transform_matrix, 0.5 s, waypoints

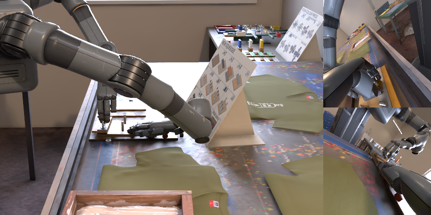R 479 -103 -23, -17 24 -95, -53 79 30, 29, tips 58 103 74, 33 143 96, 6 153 101, -22 144 97. L 360 49 55, 0 0 -100, 27 96 0, 16, tips 17 -31 123, 25 -64 124, 6 -63 125, -13 -40 65. Base. Camera -84 -1615 657, 35 88 -32, 93 -37 0
right matrix: -0.829 -0.533 -0.170 0.479 -0.559 0.792 0.244 -0.103 0.004 0.297 -0.955 -0.023; gripper: 0.029; thumb: 0.058 0.103 0.074; index: 0.033 0.143 0.096; middle: 0.006 0.153 0.101; ring: -0.022 0.144 0.097
left matrix: -0.963 0.268 0.001 0.360 0.268 0.963 0.004 0.049 0.000 0.004 -1.000 0.055; gripper: 0.016; thumb: 0.017 -0.031 0.123; index: 0.025 -0.064 0.124; middle: 0.006 -0.063 0.125; ring: -0.013 -0.040 0.065
base: 0.000 0.000 0.000

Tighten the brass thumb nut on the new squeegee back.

right matrix: -0.828 -0.537 -0.161 0.480 -0.561 0.797 0.223 -0.105 0.008 0.275 -0.961 -0.027; gripper: 0.013; index: 0.033 0.142 0.096; middle: 0.005 0.143 0.111
left matrix: -0.537 0.843 -0.003 0.361 0.843 0.537 0.000 0.049 0.002 -0.002 -1.000 0.051; gripper: 0.000; thumb: 0.020 -0.057 0.112; index: 0.024 -0.051 0.120; middle: 0.006 -0.050 0.119; ring: -0.013 -0.040 0.060
